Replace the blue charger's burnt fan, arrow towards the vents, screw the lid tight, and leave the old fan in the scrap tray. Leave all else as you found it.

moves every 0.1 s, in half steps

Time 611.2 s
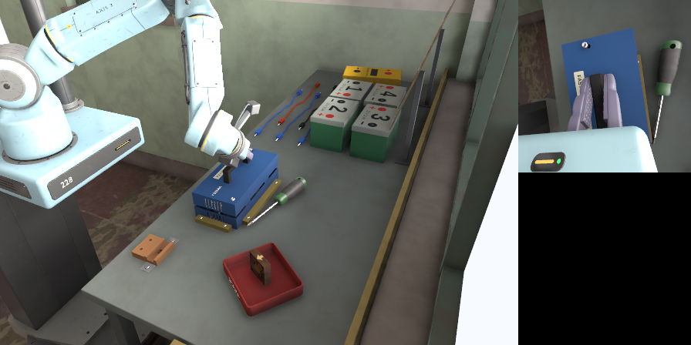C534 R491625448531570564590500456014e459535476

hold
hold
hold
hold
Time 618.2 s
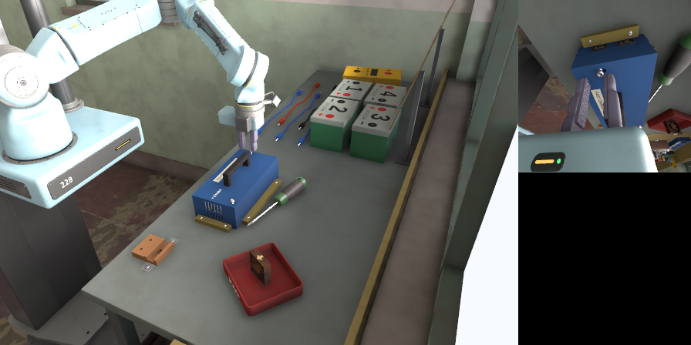C534 R493628461500600500590500456020e443549520

hold
hold
hold
hold
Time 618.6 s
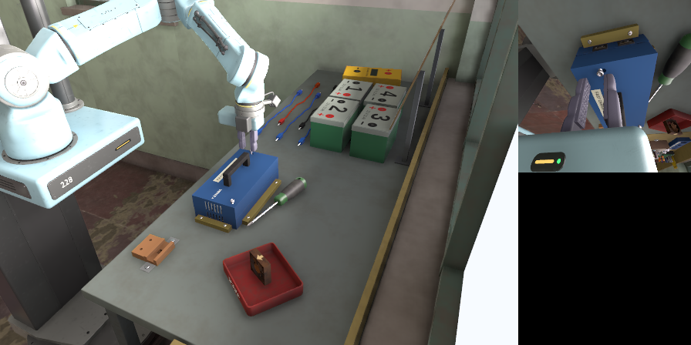C534 R493628461500600500590500456020e443549520

hold
hold
hold
hold
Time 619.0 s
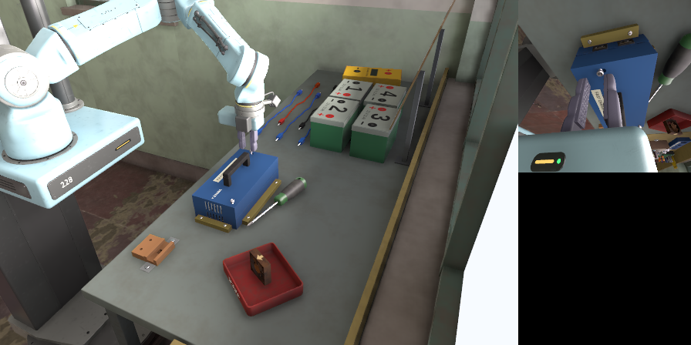C534 R493628461500600500590500456020e443549520

hold
hold
hold
hold
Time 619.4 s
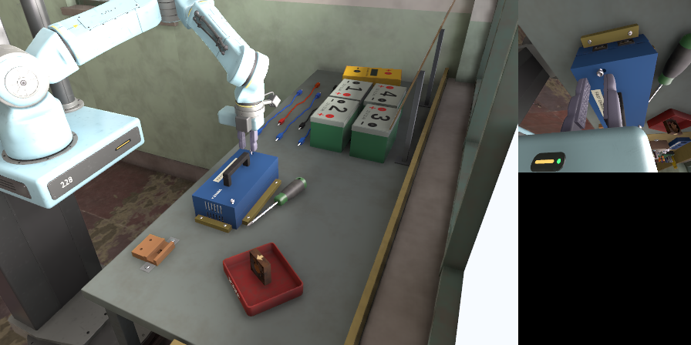C534 R493628461500600500590500456020e443549520

hold
hold
hold
hold
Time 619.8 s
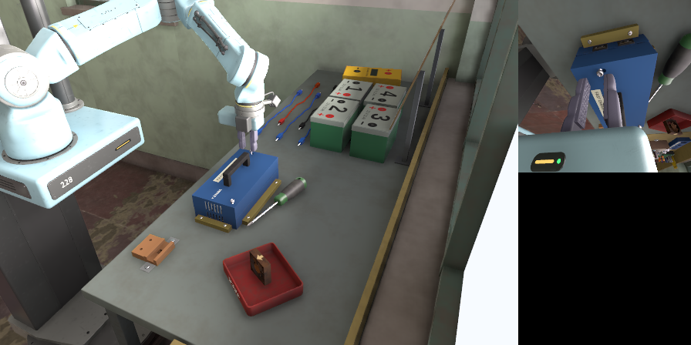C534 R493628461500600500590500456020e443549520

hold
hold
hold
hold
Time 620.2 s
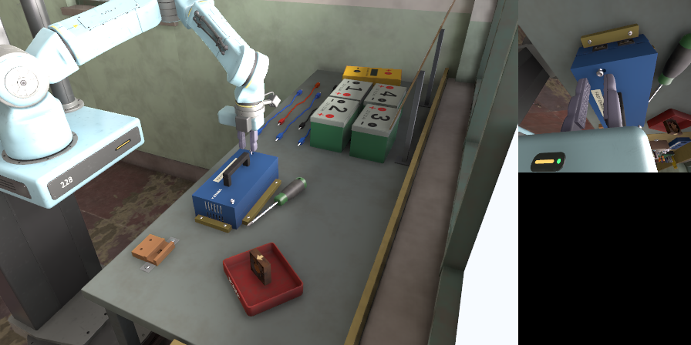C534 R493628461500600500590500456020e443549520

hold
hold
hold
hold
